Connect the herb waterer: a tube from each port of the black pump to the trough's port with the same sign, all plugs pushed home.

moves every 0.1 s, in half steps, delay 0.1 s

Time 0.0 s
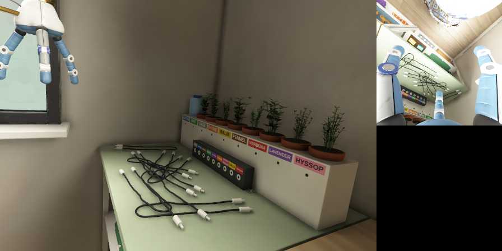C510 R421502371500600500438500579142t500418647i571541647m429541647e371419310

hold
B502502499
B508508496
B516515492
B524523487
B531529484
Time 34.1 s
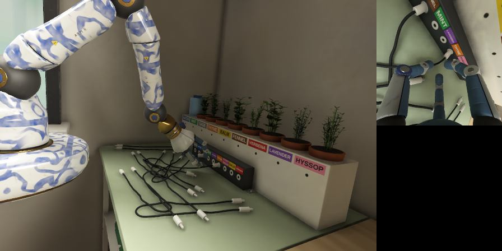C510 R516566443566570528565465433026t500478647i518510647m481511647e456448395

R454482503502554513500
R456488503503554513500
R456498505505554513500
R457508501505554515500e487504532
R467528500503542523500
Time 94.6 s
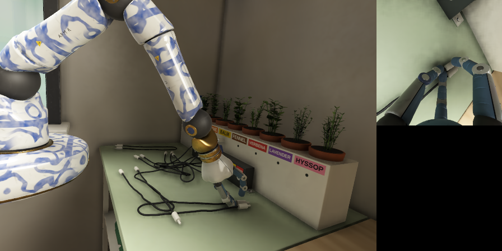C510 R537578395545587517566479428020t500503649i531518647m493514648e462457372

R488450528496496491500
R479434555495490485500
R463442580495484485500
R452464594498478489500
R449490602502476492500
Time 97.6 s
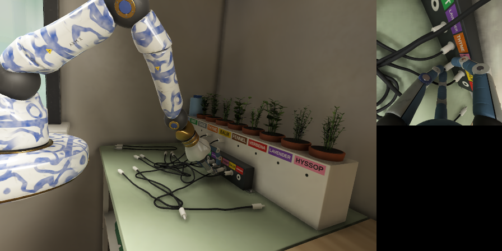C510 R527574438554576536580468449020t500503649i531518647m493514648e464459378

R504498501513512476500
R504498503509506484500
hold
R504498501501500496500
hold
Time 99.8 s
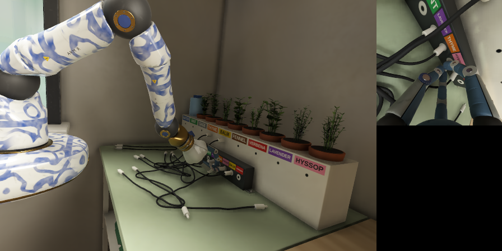C510 R529573439567564538571461441009t500504648i515509647m493514648e467466371

R529498510
Rm510487495
R525498509m511488495
Rm512489495
Rm513489495
hold
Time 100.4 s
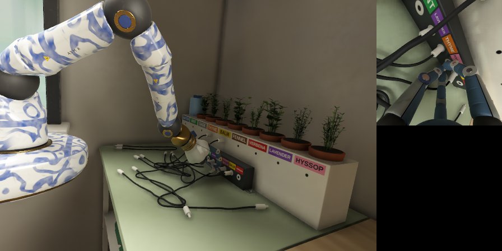C510 R530573439566564538571462441007t500503649i515509647m492512648e468466372

R522498511
R515500507
R505500505
R498500502t500516491
R492500498
R493500496
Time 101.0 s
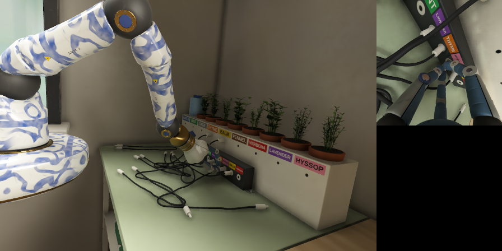C510 R529573439567564538571461441006t500502649i515509647m493511649e468466371

Rt500515492
hold
hold
hold
hold
Rt500491497i494496500m500493496
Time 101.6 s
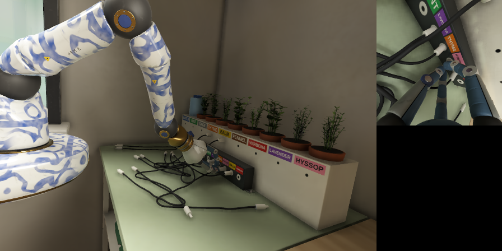C510 R528573439567563539571461441010t500506648i515509647m493514650e467466370

R498500498t500471496i499499500m494495495
Rt500471495i501501499m489493494
Rt500476498m489494495
Rt500496501i502501500m491495497
Rt500503502m494497500
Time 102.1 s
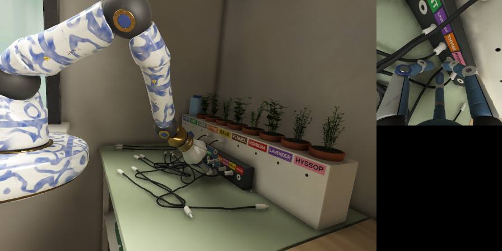C510 R528573438567563538570461441022t500477644i514509646m485508644e467466370

Rt500506501
Rt500504501m497498502
Rm498499502
Rm499499502
Rt500501500m500500502
Rm501500502
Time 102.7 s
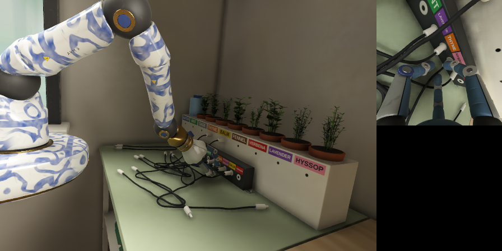C510 R528573438567563538571461441022t500481646i516509647m481507645e467466370

hold
R498498500m502500501
R489494496500500502500e494492491
R475486491497496505500m502500500
R458472498490488510500
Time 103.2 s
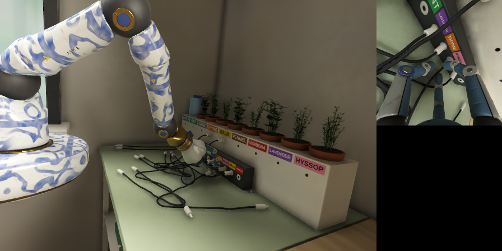C510 R527572438567564538571461441021t500482646i516509647m483509648e467466369

R438454514478480516500m502500499
R430446533474466519500
R436446552478450518500
R446452567482440517500
R454458574483432515500
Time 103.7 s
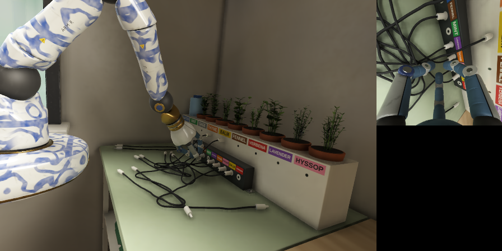C510 R511561443547578541588464468020t500482646i516509647m485509647e454445379

R457468579485426511500
R461480580488424510500
R461502584488426510500
R459526592488434510500
R463546582490450510500
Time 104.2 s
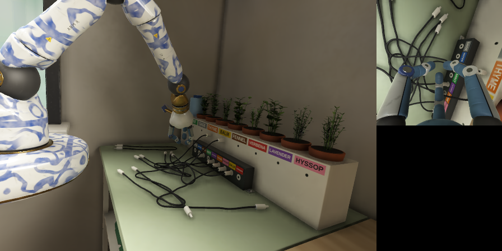C510 R498555465507588548590474535019t500482646i516509647m485509647e454445389

R475560562492470509500
R486556540495484505500
R493540523496494501500
R498522510498498500500
R497508504
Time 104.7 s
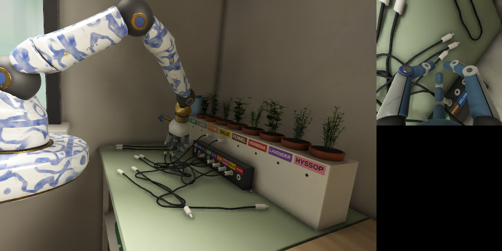C510 R492569480489591540578483560019t500482646i516509647m485509647e463459404

hold
hold
hold
hold
R499506504
R498512510498498498500
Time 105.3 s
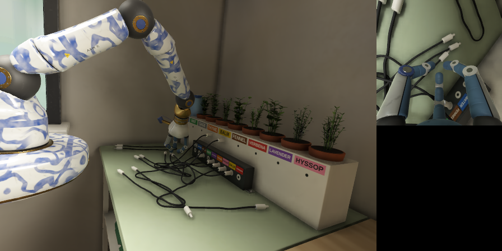C510 R491570480489591540578483560019t500482646i516509647m485509647e463459404

R497520514498496498500
R495526515500496500500
R498522510
R499514506
hold
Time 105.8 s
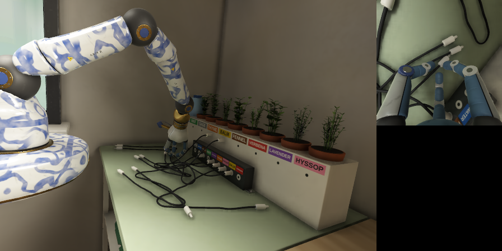C510 R491576483488591539576483562019t500482646i516509647m485509647e464464408

hold
hold
Rt500514498i515509500m513493496
hold
hold
hold
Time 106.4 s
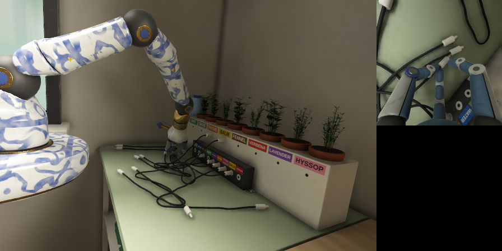C510 R491576484488591539576483562016t500492646i527516647m493505645e465464408

hold
hold
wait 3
R500482498500502498500
R503462495502504498500
R511434484499514496500
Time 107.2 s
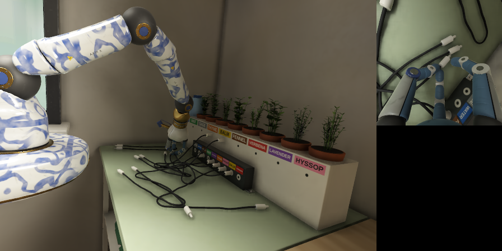C510 R491573483489591540577482562018t500493646i531518647m493505645e464463408

R522414470497526493500
R532414451499542494500
R544426435501556494500
R549444428503564496500
R548458424505570497500
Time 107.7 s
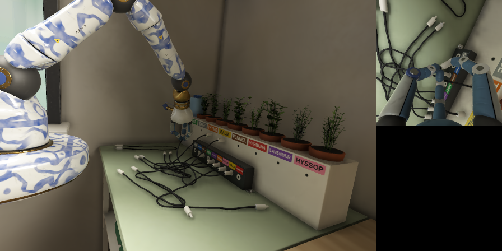C510 R499554473507591540591478535018t500492646i531518647m493505645e451445401

R548472422507574495500
R549480420509572494500
R552486417510568492500
R555492411511564488500
R562500415514554482500
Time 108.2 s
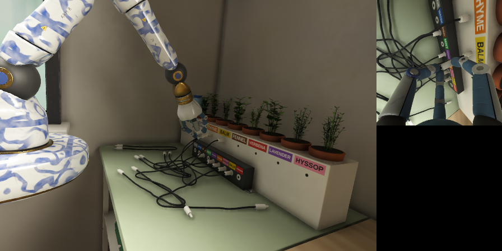C510 R515545449540586531588472463018t500492646i531518647m493506645e440435400

R571508423517542477500
R570514447517526475500
R562514478515512475500
R547510499510504482500
R531506506504500491500
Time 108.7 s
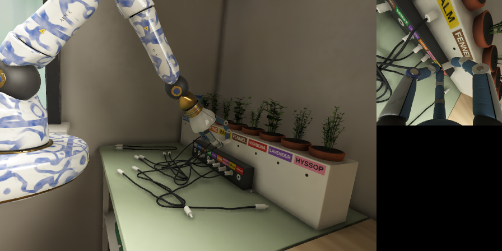C510 R532547434563572529568465436018t500492646i531518647m493505645e447439390

R515502505
R504500503500500498500
hold
hold
hold
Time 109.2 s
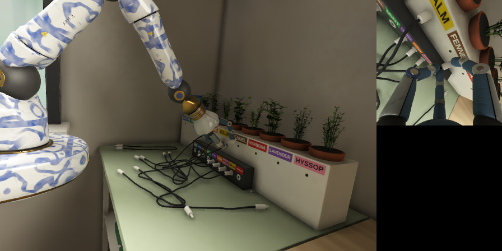C510 R536548435566569530567464435018t500492646i531518647m493505645e451442389

R504506501497490504500
R508512502496480509500
R512518502493472513500
R511520504491468514500
R509516504492474511500
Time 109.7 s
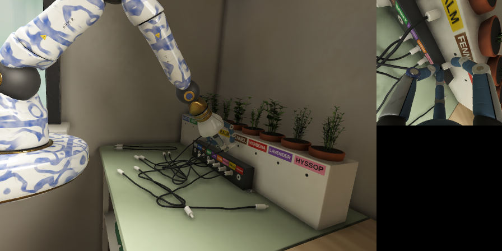C510 R537552436556575536579466448018t500492646i531518647m493505645e454445384

R508510502494482507500
hold
hold
hold
R504504503
R505506507
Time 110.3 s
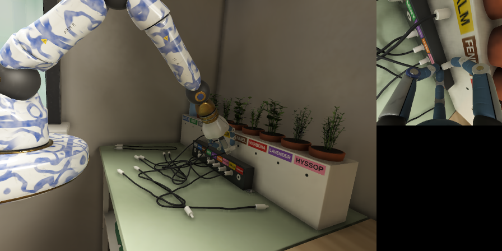C510 R538554437548579539585469458018t500492646i531518647m493505645e457449380

R505504507
R505500503
R506498501
R505498503
R505498503
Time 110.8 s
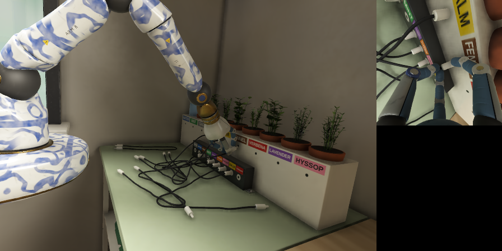C510 R540555438548579539585469458018t500492646i531518647m493505645e458450381

hold
hold
hold
hold
R502494500
R502488500
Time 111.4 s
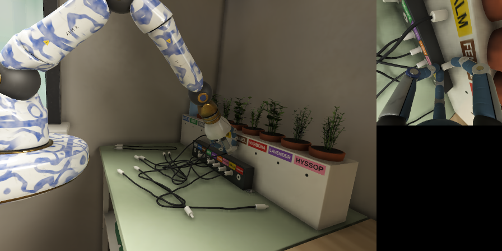C510 R540555438548579539585469458019t500492646i531518647m493505645e459451382

R502484500
R502484498
R502488500t500503499m504497498
R500490500
R498492500503502496500
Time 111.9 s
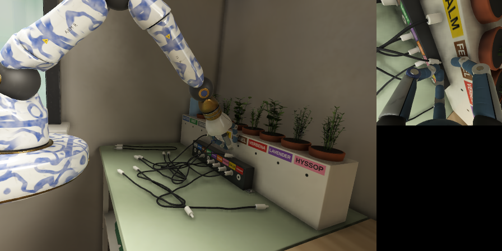C510 R541551438548578539585469458017t500493646i531518647m495505645e457449382

Rm503497498
hold
hold
R500500500t500487501i486492500m488505502
Ri487492500
